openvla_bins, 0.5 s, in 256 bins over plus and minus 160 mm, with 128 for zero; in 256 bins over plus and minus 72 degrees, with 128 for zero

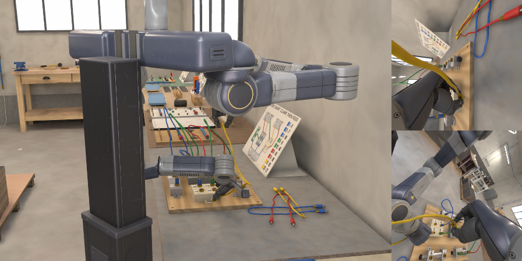R 92 -21 1461, 1 87 50, -97 -11 21, 2, tips 13 36 124, 17 60 126, 7 45 62, -10 44 55, -22 42 50. L 81 239 1556, -42 69 58, -61 26 -75, 3, tips 14 -30 124, 17 -53 125, 7 -44 67, -9 -40 60, -21 -40 54. Base. Camera 1524, -1 -97 -25

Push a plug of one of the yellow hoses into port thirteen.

121 112 162 93 171 157 0 128 128 128 128 128 128 128 128 128 128 128 128 128 128 128 110 33 170 95 147 97 0 129 125 126 129 130 126 128 127 126 127 127 126 128 127 127 128 128 128
